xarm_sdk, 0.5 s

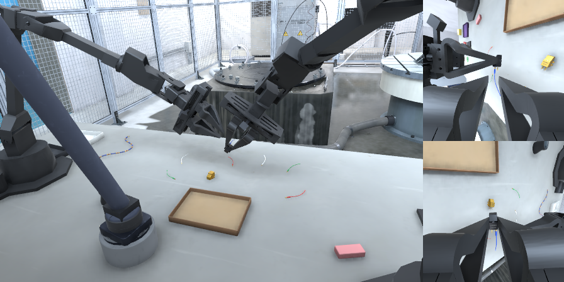R 288 -61 939, -8 57 -82, -16 80 57, 11. L 306 -18 958, 7 -81 -58, -11 57 -81, 15. Camera -251 -371 1240, 75 51 -42, 53 -84 -7
right.set_servo_cartesian([287.8, -61.5, 938.5, 145.1, 1.7, -169.7])
right.set_gripper_position(140)
left.set_servo_cartesian([306.0, -18.4, 958.0, -125.3, -2.9, -172.8])
left.set_gripper_position(188)

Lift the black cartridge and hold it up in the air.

right.set_servo_cartesian([289.3, -60.2, 938.9, 144.6, 1.5, -170.3])
right.set_gripper_position(11)
left.set_servo_cartesian([306.7, -21.3, 955.6, -125.3, -2.9, -172.8])
